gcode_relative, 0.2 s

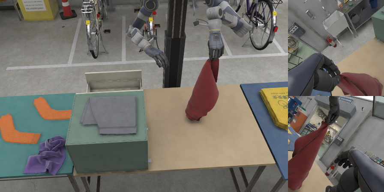R 456 -170 1171, 45 39 -81, 65 47 59, 65, tips 15 7 124, 21 87 126, 4 87 126, -13 87 121, -28 90 109. L 576 81 1302, 0 0 -100, -100 0 0, 0, tips 15 -45 122, 20 -59 125, 4 -57 123, -12 -54 122, -28 -57 110. Base. Camera 1723 -347 2181, -70 3 -71, 6 100 -2

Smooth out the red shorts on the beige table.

T1 G91 G1 X-1.6 Y0.7 Z-2.7 A2.4 B-3.9 C2.7 S67.9
T1 M100 (thumb) 0.0 -1.6 0.0
T1 M100 (index) 0.0 1.0 0.0
T1 M100 (middle) 0.0 1.0 0.0
T1 M100 (ring) 0.0 1.1 0.0
T1 M100 (little) -0.1 1.2 -0.1
T2 G91 G1 X-0.1 Y0.0 Z0.0
